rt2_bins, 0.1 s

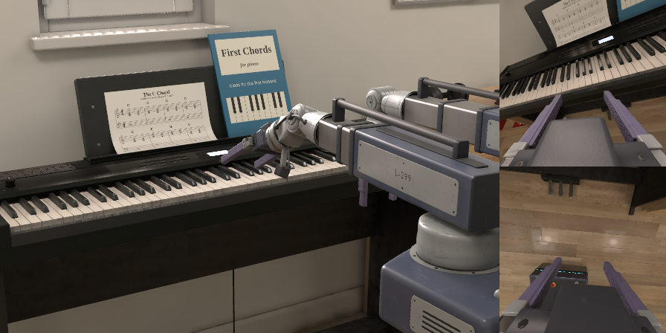R 635 -162 718, 0 0 -100, 0 -100 0, 80. L 746 150 829, 83 14 -53, 0 -96 -26, 80. Camera -781 1045 1327, 82 -49 -28, -51 -86 0

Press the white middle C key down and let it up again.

0 128 128 128 128 128 128 0 128 128 128 128 128 128 0
